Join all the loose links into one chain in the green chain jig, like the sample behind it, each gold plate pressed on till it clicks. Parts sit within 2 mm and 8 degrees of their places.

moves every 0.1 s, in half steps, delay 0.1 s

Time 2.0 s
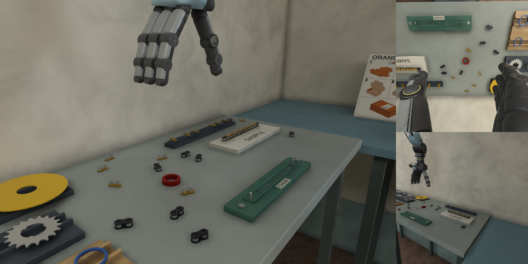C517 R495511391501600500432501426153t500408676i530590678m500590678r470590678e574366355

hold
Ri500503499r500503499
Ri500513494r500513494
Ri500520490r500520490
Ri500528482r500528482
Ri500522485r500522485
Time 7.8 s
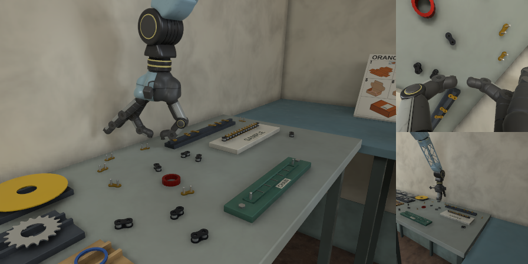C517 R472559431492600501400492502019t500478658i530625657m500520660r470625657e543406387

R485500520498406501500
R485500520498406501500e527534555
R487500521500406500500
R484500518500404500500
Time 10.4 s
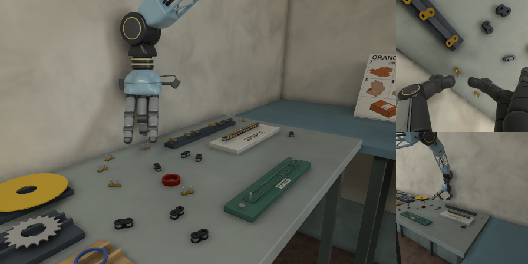C517 R462561442500600492504492400025t500474658i530625657m500522660r470625657e550428410

R502514499500502500500
R500504500
hold
hold
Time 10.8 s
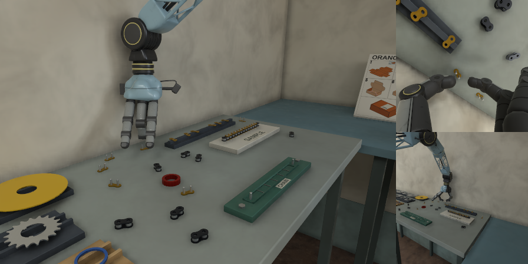C517 R462563442500600492502492400024t500475658i530625657m500522660r470625657e550429410

hold
R498502501
R498506504
R497508505
R498508507
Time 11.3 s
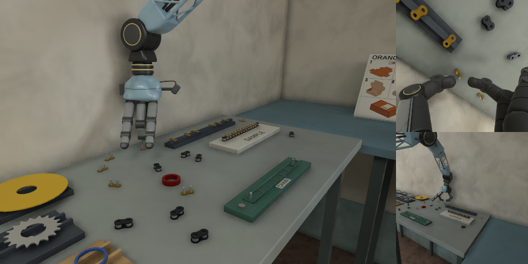C517 R462564443500600492502492400024t500475658i530625657m500522660r470625657e550430410

R497508505
R498510504
R500512503
R500510503
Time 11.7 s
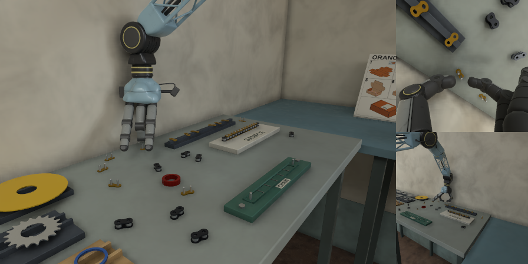C517 R462566444500600492502492400024t500475658i530625657m500522660r470625657e549432410

R500510503
R498510501
R500512500
R500510500
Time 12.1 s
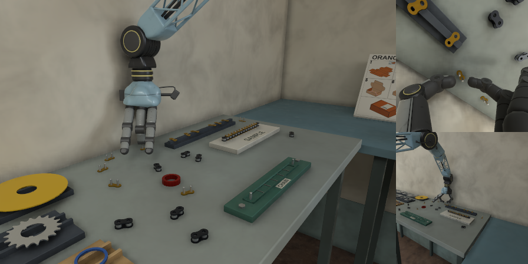C517 R461568444500600492502492400024t500475658i530625657m500522660r470625657e548434411

R500510500
R500510500
R500512500
R500512500
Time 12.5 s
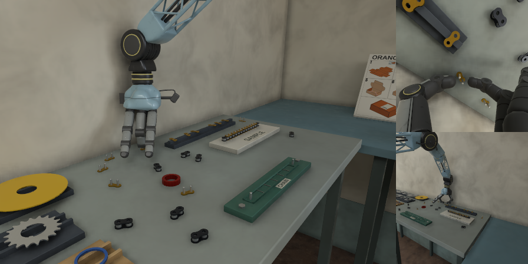C517 R461571444500600492502492400024t500475658i530625657m500522660r470625657e548436411

R500510500
R502510499
R503510500
R500500500
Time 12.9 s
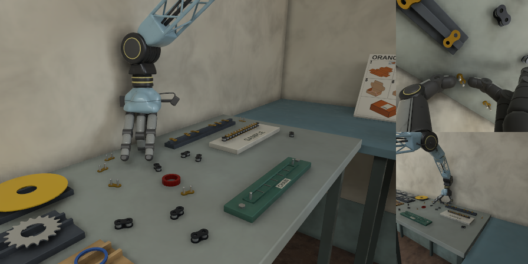C517 R461572444500600492502492400023t500476657i530625657m500522660r470625657e547437411

hold
hold
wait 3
R503496500
R503492500t500501500m500498500
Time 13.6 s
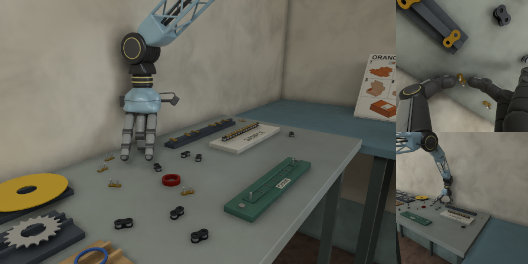C517 R461572444500600492502492400023t500476658i530625657m500522660r470625657e547436411

Rt500505500m500495500
hold
Rm500495500
Rt500504500m500495500
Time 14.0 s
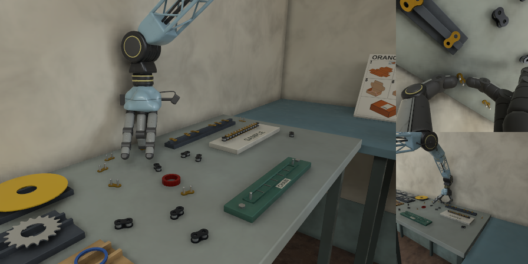C517 R461571444500600492502492400015t500480658i530625657m500517660r470625657e548436411

Rm500495500
Rt500503500m500495500
Rt500504500m500495500
Rt500504500m500495500
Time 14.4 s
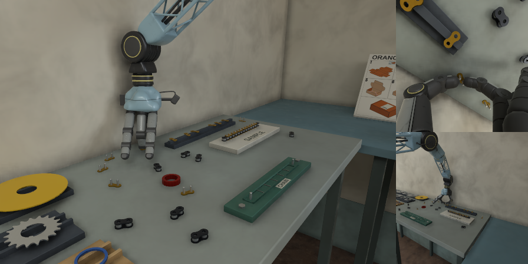C517 R461571444500600492502492400006t500483658i530625657m500512660r470625657e548436411

Rt500505499m500495500
Rt500505499
Rt500500499m500499499
Rt500501499i500497503m500497498r500497502
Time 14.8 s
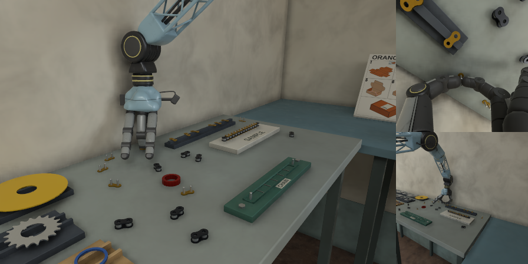C517 R461571444500600492502492400000t500486658i530625657m500509660r470625657e548436411

Rt500501498i500493506m500495497r500493506
Ri500493506r500493506
Rt500503498i500492506m500496498r500492506
Rt500502499i500492506m500498499r500492506
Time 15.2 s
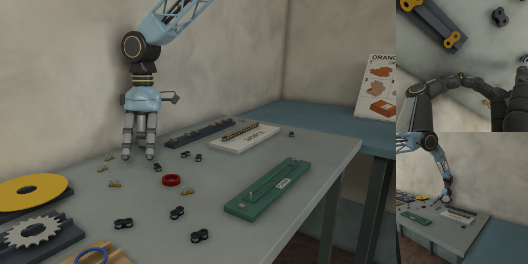C517 R461571444500600492502492400000t500486657i530619662m500507659r470619662e548436411

Ri500493505m500499500r500492505
Ri500494504r500493504
R502496499i500497502r500496502
R502480499i500498501m500498499r500500501
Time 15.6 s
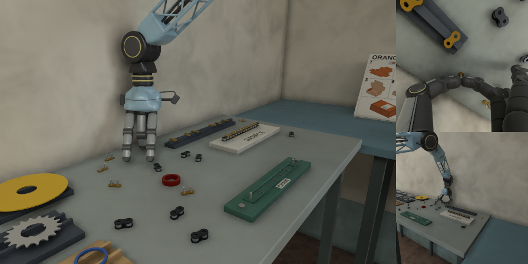C517 R462571444500600492502492400000t500486657i530610668m500507660r470608669e548436411

R504462499500504500500
R522446489500516500500
R546442477500532500500r500501499
R577456465501554502500i500501499r500503497
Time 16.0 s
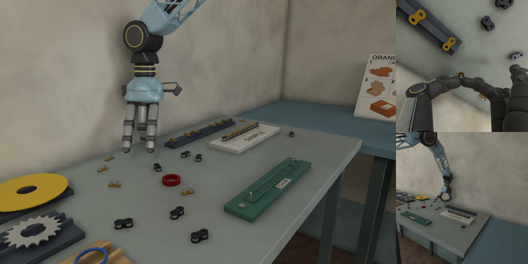C517 R466561442499600492491492401000t500486657i530609668m500507660r470610669e552425409

R601482453500570503500i500501500m500497498r500503498
R614498447500578503500t500502499i500498501r500498501
R614500447501580502500i500495503m500496498r500494503
R613498445501582502500t500503499m500495498r500495503
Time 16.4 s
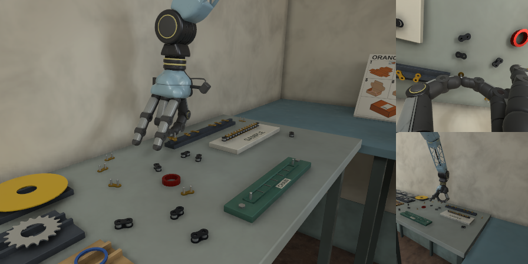C517 R488559432493600496441493419000t500486657i530608670m500507660r470609669e561404400

R613500445500582500500i500493504m500495497r500493504
R617500447502580499500i500492504r500492505
R614500447502580499500t500504499i500492504r500492505
R613500445502580499500i500494503m500494497r500493503
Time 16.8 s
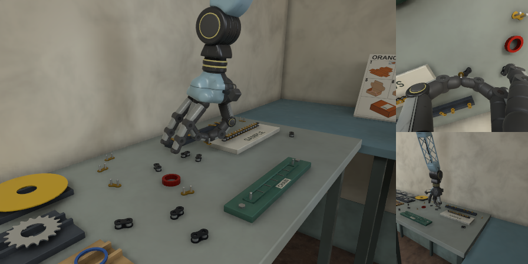C517 R509559423491600502409493459000t500486658i530601673m500507660r470602673e564392391

R612500447503580497500
R612500447502580496500t500503498i500497502r500497501
R609500446502578496500m500494496r500498501
R603500452502572496500
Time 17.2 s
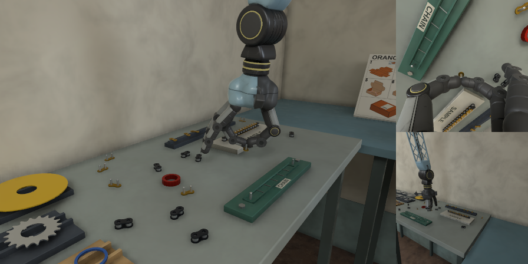C517 R535559411495600508403493522000t500487658i530596676m500507660r470596675e563381375

R592500458502564496500
R573500466500554497500
R556504474500542497500
R534512485500524497500
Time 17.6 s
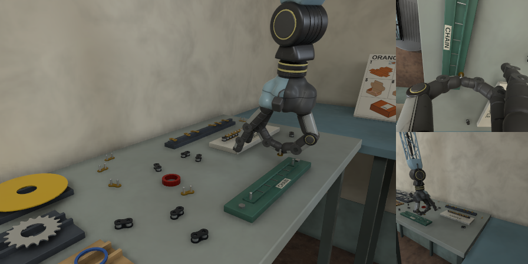C517 R552559403500599511419494559000t500487658i530595676m500507660r470595676e563378370

R515518493
R502514499499502498500m500495497
R498506501499500498500t500502499i500504498m500497498r500504498
Rt500501499i500509495r500509496
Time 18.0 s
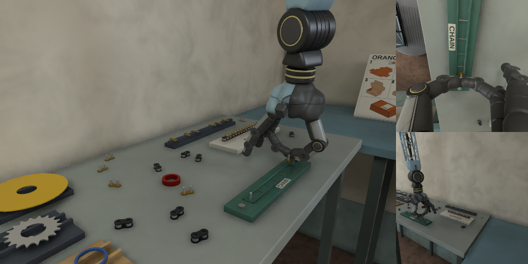C517 R553562403501599510422495563000t500487658i530596676m500507660r470596676e561380371

Ri500511494r500511494
Ri500510494r500510495
R502506499499500498500
R500514497497500497500i500504497r500504497
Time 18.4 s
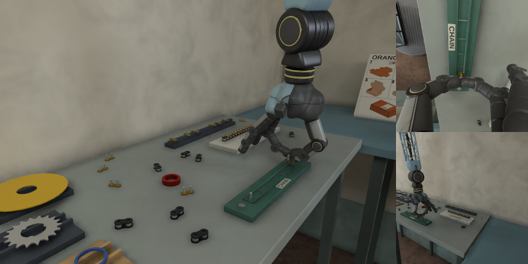C517 R553562402502599510422495562000t500486658i530607670m500507660r470608670e560381371

R499522498
R500524500
R501518502
R500512500
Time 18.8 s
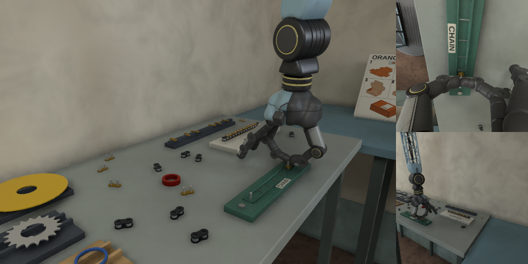C517 R553566402503600509422497562000t500486658i530609668m500507660r470609668e557384374

R497506497
R496504495498500501500
R497504497495500504500
R500504500494500505500
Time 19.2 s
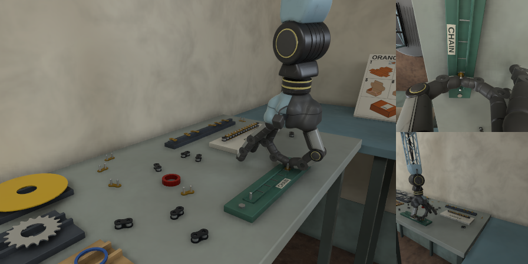C517 R553567402502600508422497562000t500486658i530609668m500507660r470609668e558385376

R501502502494500505500
R500500500497500503500t500503499i500499501m500496498r500498501
R500500500i500497502r500497502
Ri500496503r500496503
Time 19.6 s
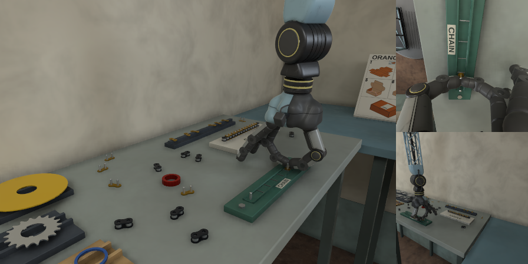C517 R553568402500600505422497562000t500486658i530608669m500507660r470608669e562385380

Rt500502499i500497502r500498502
R500500500498500501500t500501500i500501500m500499500r500501500
R500500500497500503500t500499500i500503498m500501500r500502498
R501500502497500503500
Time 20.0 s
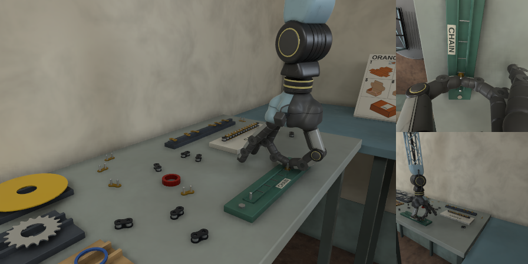C517 R553568402499600504422497562000t500486658i530607670m500507660r470607670e564385381

R501500502497500503500t500498500m500501500
R500500500497500503500t500498500m500501500
R500496500497500503500t500496500m500503500
R500478500t500493500i500505497m500509500r500506497
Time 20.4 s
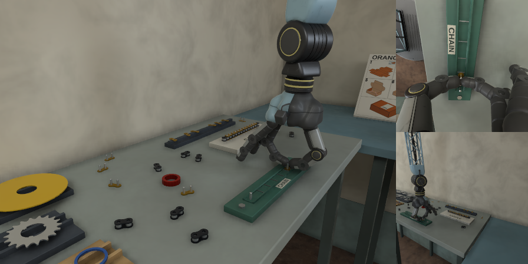C517 R553567402498600502422497562002t500484658i530609669m500509660r470608669e567385383

R494460499500502500500i500510493m500509500r500511493
R462458492500512500500t500496500i500512491r500512491
R426466489501524502500t500499500i500510492m500504500r500510493
R395482486501532502500i500507494r500507495e442498442
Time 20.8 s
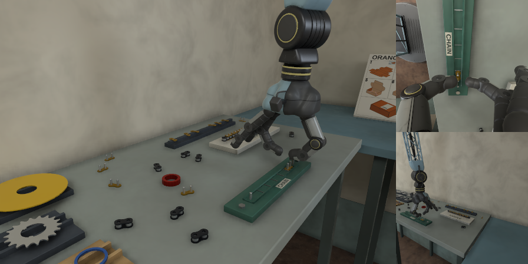C517 R546560401497600502427496569016t500479658i530620661m500517660r470620661e566379374

R382492483501536502500r500504497e434510451
R378500481501538502500i500503498e434518461
R377500483501538502500r500501499e438520463
R377502483501538502500r500503497e435524455
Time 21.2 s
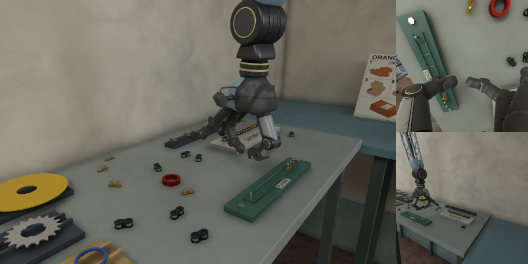C517 R524559398497600504445495584017t500479658i530625657m500518660r470622659e555381367

R378500484501536502500e430526446
R377500483501538502500e426530439
R373500481504540502500e425534435
R368500479504540502500e424540430
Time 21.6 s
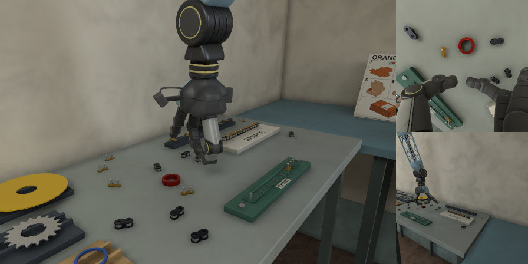C517 R496559394499600506474494596017t500479658i530625657m500519660r470622659e537389352

R365500481504540502500
R368500482503540500500
R377500483503538500500
R394502484501532502500
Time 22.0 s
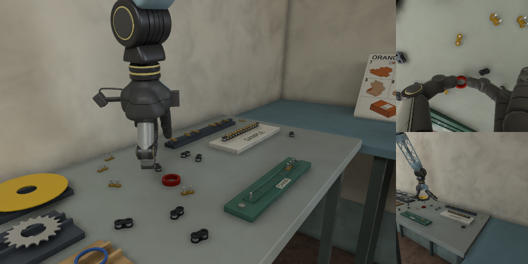C517 R469559390501600508503492600017t500479658i530625657m500519660r470622659e522399338

R415504488503526503500
R440510493501518502500
R468518495501510502500
R490520500
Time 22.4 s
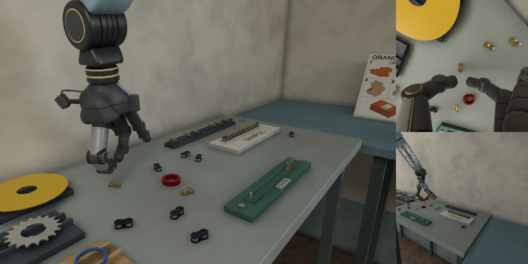C517 R455561387502600508517491598017t500479658i530625657m500519660r470622659e515407333

hold
R503502500
hold
hold
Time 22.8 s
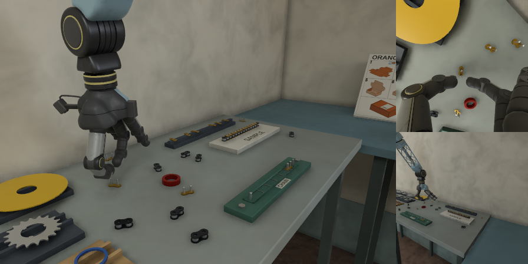C517 R455563387502600509517491598017t500479658i530625657m500519660r470622659e515408333

R501502502
R500506503
R500508503500502500500
R500510503
R500510500500502500500
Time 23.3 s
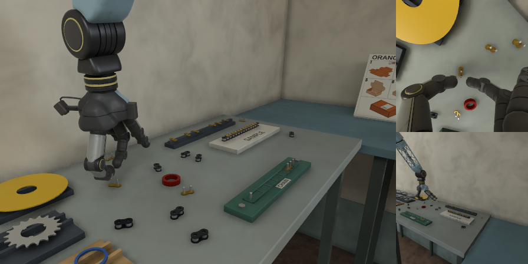C517 R455564388502600509518491598017t500479658i530625657m500519660r470622659e514409334

R500510500500502500500
R498510501500502500500
R500510503500502500500
R501510502
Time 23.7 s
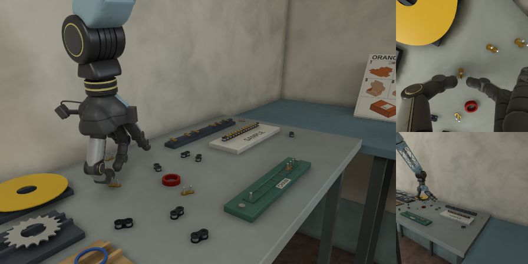C517 R455566388502600509519491598017t500479658i530625657m500519660r470622659e513411334

R500510500
R500510500
R500510500
R500510500
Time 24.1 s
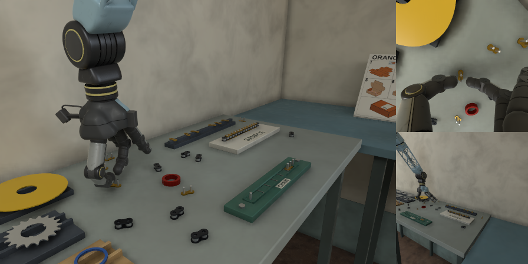C517 R455568388502600509519491598017t500479658i530625657m500519660r470622659e512412335

R502510499
R500510500
R500512500
R500510500
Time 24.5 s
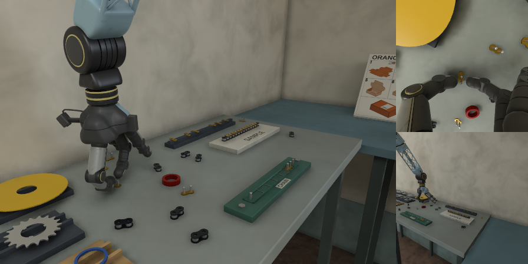C517 R455570388502600509519491598017t500479658i530625657m500519660r470622659e511414335

R502510499
R500510500
R500512500
R501498502t500500501
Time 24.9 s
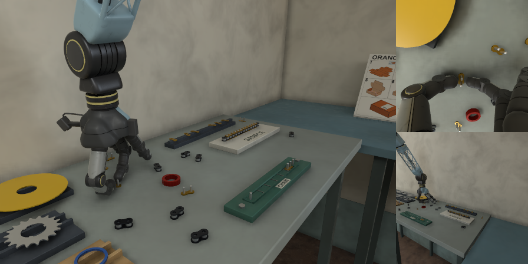C517 R455572388502600508519491598016t500479657i530625657m500519660r470622659e511415335

hold
hold
hold
hold
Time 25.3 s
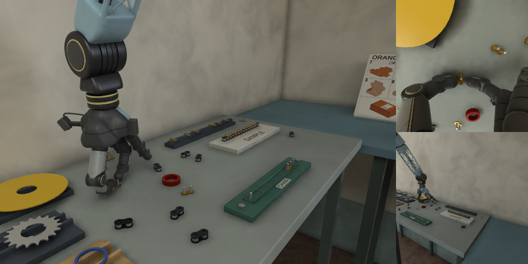C517 R455572388502600509519491598016t500479658i530625657m500519660r470622659e511414335

hold
R500496500
R500494500t500501500m500499500r500502498
R500494500t500505500m500495500
hold
Rm500495500r500503497
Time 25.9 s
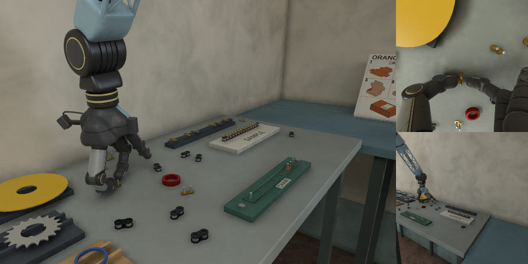C517 R455571388502600509519491598012t500481658i530625657m500516660r470621660e511414335

Rt500504500m500495500
Rm500495500
Rt500504500m500495500
Rt500504500m500495500
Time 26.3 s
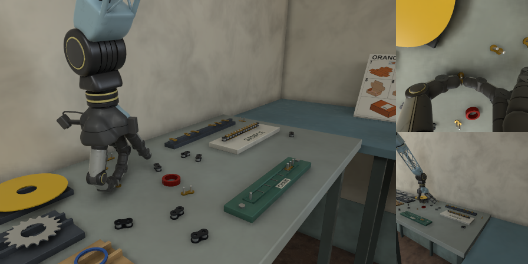C517 R455571388502600509519491598002t500485658i530625657m500510660r470621661e511414335

Rt500504500
Rt500500499m500499500
Rt500501498i500499501m500497497r500503497
Rt500502497i500494505m500494496r500498501
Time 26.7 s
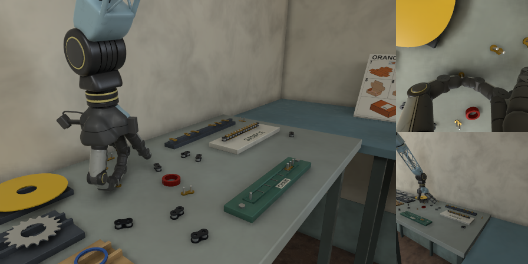C517 R455571388502600509519491598000t500487658i530625657m500508660r470620661e511414335

Rt500503498i500491508r500494505
R500496500r500493505
R500478500i500492506r500495504
R507458499500498500500i500492506r500495503
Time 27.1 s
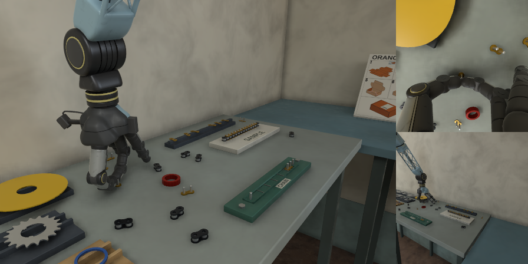C517 R455570388502600509519491598000t500487658i530616665m500508659r470612667e512413335

R533444502500490500500i500492506r500494504
R562442506499480498500i500492505
R597460511497468497500i500496502r500495503
R620484510499460496500
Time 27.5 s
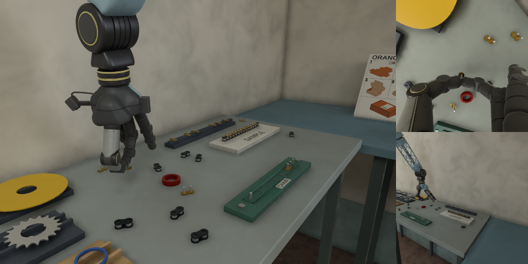C517 R466559389501600508506492599000t500487658i530606671m500508659r470606671e521400337

R631498511499456496500i500496502r500497502
R631500508499456496500i500494503r500497502
R631500511499458496500i500493504
R631500511499458496500i500495503r500499500
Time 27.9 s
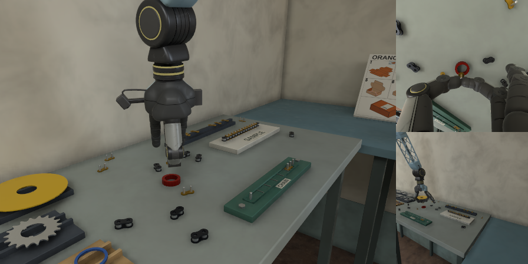C517 R493559391501600509475492596000t500487658i530601674m500508659r470603673e534389347

R631498511499458493500i500495502r500501499
R633500510499456493500i500497501r500500499
R631500508501456494500r500498501
R630500510501458494500i500498501r500496502
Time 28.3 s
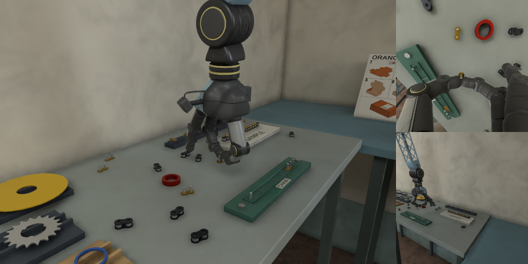C517 R520559394501600509445493583000t500487658i530597676m500508659r470602673e547382356

R621500509501462494500r500495502
R609500506499464496500
R589502507500470497500
R568506506500478497500r500497501
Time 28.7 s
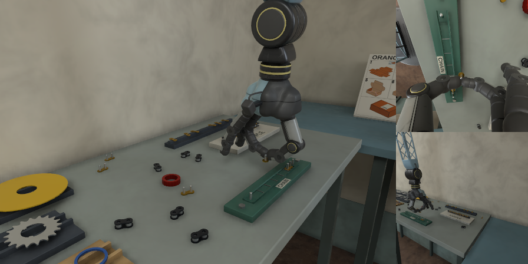C517 R543559395501600510425494566000t500487658i530595676m500508659r470597675e558378364

R538516502500488497500
R514522501
R503516500
hold
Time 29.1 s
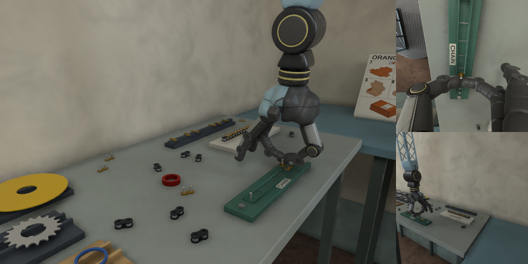C517 R548562396501600510422495562000t500487658i530595677m500508659r470595676e558380367

hold
R501506502502500499500
R503512503
R503518503
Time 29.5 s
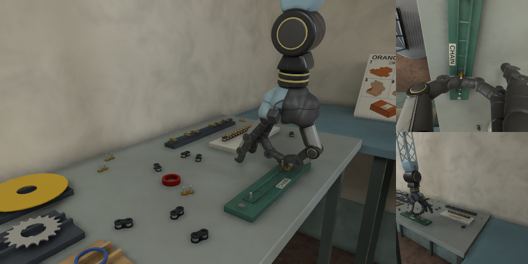C517 R548564396502599510422495562000t500487658i530595677m500508659r470595676e555382367

R504520502
R501518502
R499512498
R497506497
